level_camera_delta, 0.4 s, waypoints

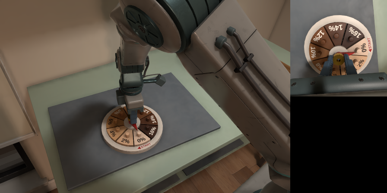R -28 566 504, 0 100 0, 26 0 -97, 27. Base. Camera 639, 2 69 73, 100 -3 0

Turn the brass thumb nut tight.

R499499499500538500511 B500500500
